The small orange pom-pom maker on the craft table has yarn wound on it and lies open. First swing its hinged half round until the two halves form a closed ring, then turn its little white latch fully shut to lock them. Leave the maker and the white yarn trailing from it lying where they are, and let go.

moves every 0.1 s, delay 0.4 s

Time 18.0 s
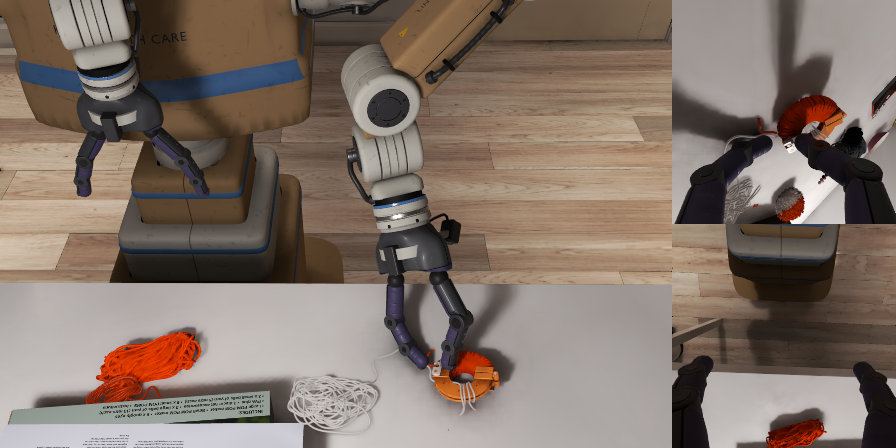C545 R437634406500600500600500498126t500426646i500574647e385558406 L524654356521576438571445457021t500519646i500481647e544560411

R499499501 L500485501504499501500e507496508
L500476500510498504500e507487514
L500467499516497506500e506481518
L499463499518497507500
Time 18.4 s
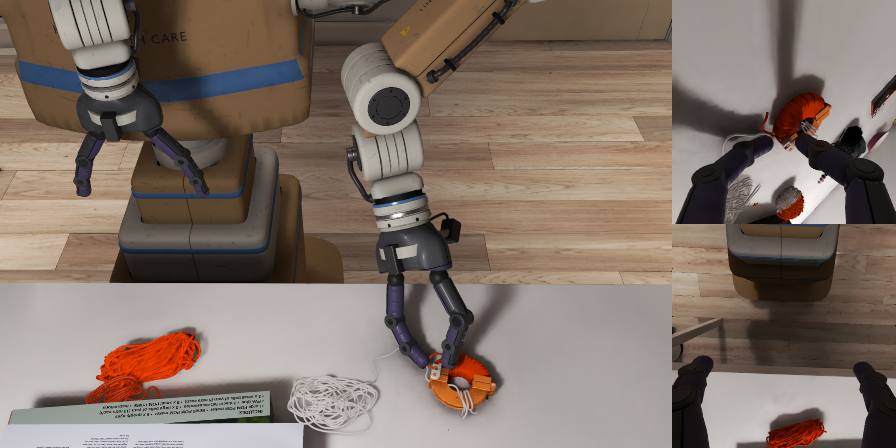C545 R437634406500600500600500498126t500426646i500574647e385558406 L524653356521576438571445457019t500518646i500483647e546561412

L499465500516497507500
L499471500513497506500
L499482501508498503500
L499491501504499501500
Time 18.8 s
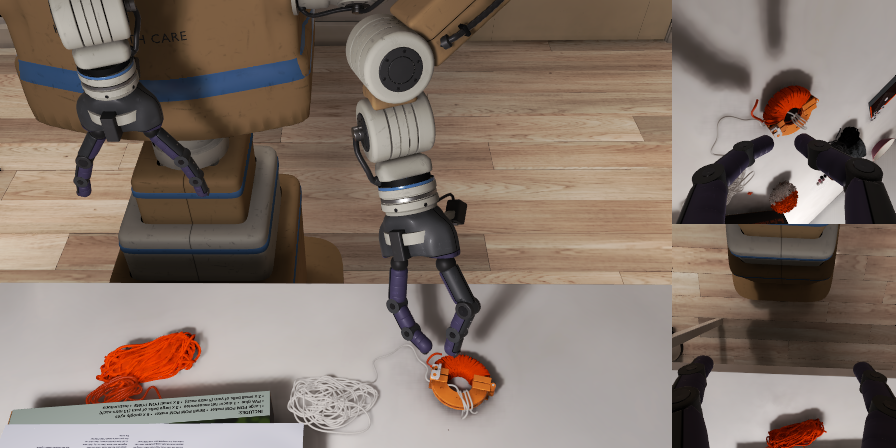C545 R437634406500600500600500498126t500426646i500574647e385558406 L524644356518585451575456451018t500518646i500483647e548555418

L499497501
hold
hold
hold
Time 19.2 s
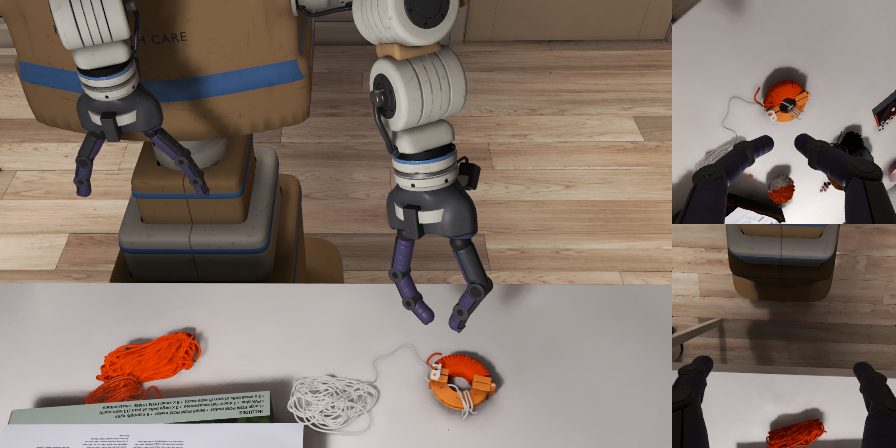C545 R437634406500600500600500498126t500426646i500574647e385558406 L523634356513593465580470447018t500518646i500483647e546551420

hold
hold
hold
hold
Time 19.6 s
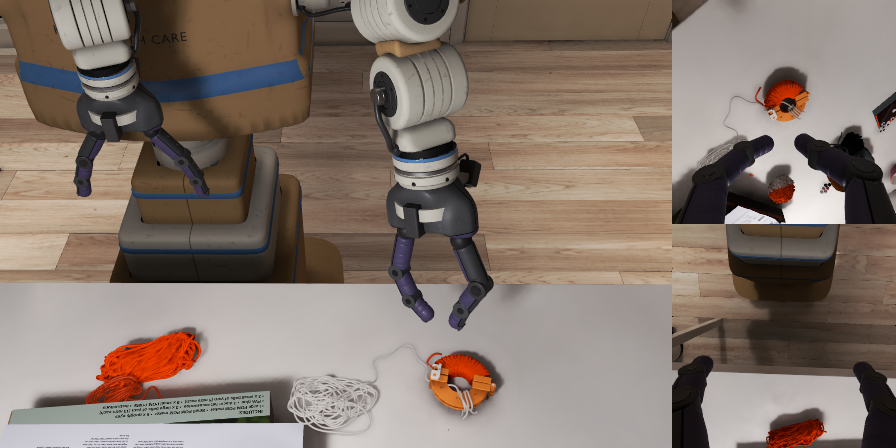C545 R437634406500600500600500498126t500426646i500574647e385558406 L524634356513593466580470448018t500518646i500483647e546551420

hold
hold
hold
hold
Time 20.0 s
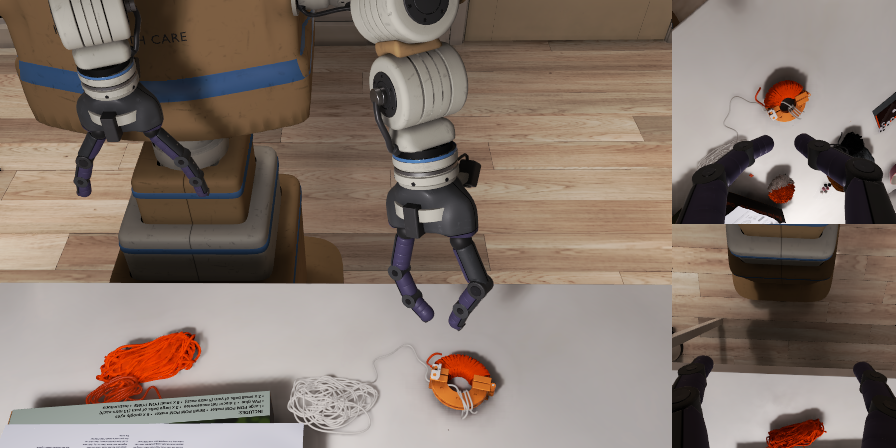C545 R437634406500600500600500498126t500426646i500574647e385558406 L524634356513593466580470448018t500518646i500483647e546551420

hold
hold
hold
hold
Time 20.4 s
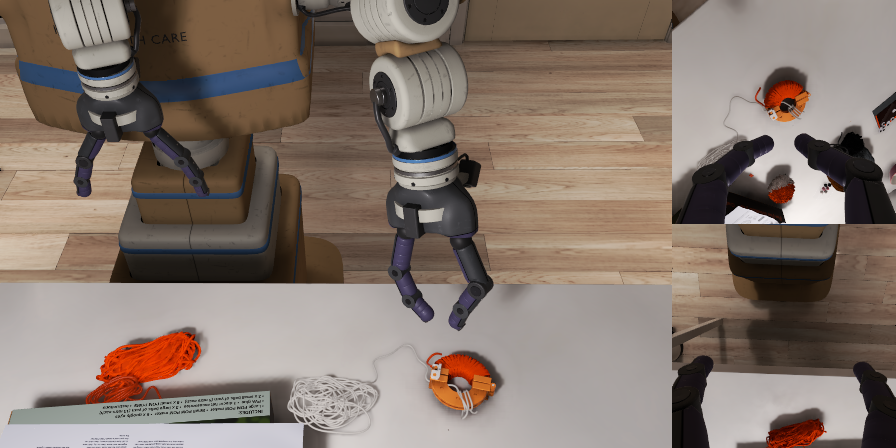C545 R437634406500600500600500498126t500426646i500574647e385558406 L524634356513593466580470448018t500518646i500483647e546551420

done
